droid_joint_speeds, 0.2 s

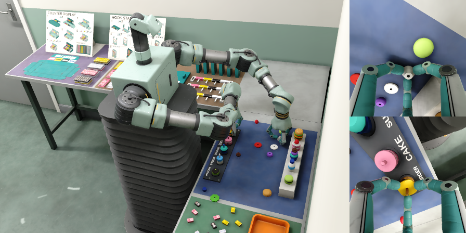R joints 70 -14 -97 86 -142 104 131, 341 182 29, 0 0 -100, -47 88 0, 31, tips 0 -26 133, 20 11 133, -19 11 133. L joints 74 30 -95 73 -126 88 75, 572 205 2, 0 0 -100, 57 82 0, 21, tips 0 20 132, 16 -8 132, -15 -9 132. Torso joints 391. Base. Camera 732 -1162 1262, -36 70 -62, 92 37 -11

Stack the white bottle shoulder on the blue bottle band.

[0.00, -0.01, -0.01, -0.02, 0.02, -0.01, -0.05, 0.76, 0.000, -0.030, 0.010, 0.035, 0.020, 0.015, -0.035, 0.020, 0.016, 0.00, 0.00, 0.00, 0.00, 0.00, 0.00, 0.00, 0.96, 0.000, 0.000, 0.000, 0.000, 0.000, 0.000, 0.000, 0.000, 0.000, 0.000, 0.000, 0.000, 0.00]
